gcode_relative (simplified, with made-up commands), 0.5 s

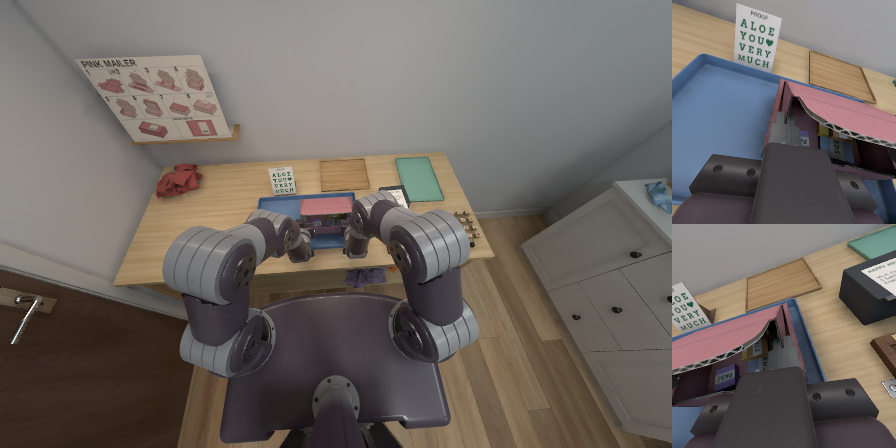R 522 -93 899, 89 -1 -46, -6 -99 -9, 2. L 519 100 900, 89 2 -46, 6 -99 8, 2. Base. Camera 10 -4 1679, 52 -3 -85, -6 -100 0

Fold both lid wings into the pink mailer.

T1 G91 G1 X0.7 Y-0.3 Z-0.9 A0.0 B0.0 C0.0 S0.1
T2 G91 G1 X-12.0 Y5.9 Z12.0 A5.0 B1.3 C-1.5 S19.0
